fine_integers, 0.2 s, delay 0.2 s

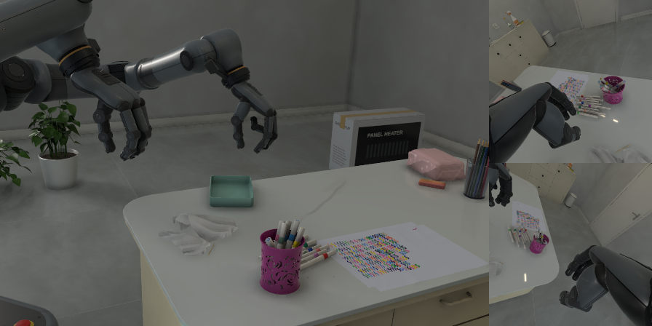R 488 53 299, 0 0 -100, 100 0 0, 31, tips 17 23 123, 26 70 124, 6 71 124, -15 71 121. L 612 359 234, -10 -16 -98, -98 -16 12, 22, tips 17 -26 123, 25 -64 124, 6 -64 124, -13 -40 66. Camera 955 -645 557, -32 89 -33, 94 34 3
48768,5278,29901,22209,22207,-13,3108,1708,2272,12332,2560,6962,12424,560,7099,12408,-1474,7111,12121,61170,35940,23391,22588,-18996,474,2160,1707,-2589,12257,2504,-6369,12405,560,-6431,12388,-1313,-4030,6583

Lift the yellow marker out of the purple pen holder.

48762,5231,29909,22218,22214,-7,2935,1684,2319,12331,2557,7087,12436,560,7042,12468,-1509,7099,12125,69291,31561,21399,22693,-17767,723,2171,1712,-2756,12345,2500,-6518,12489,560,-6480,12409,-1313,-4027,6678
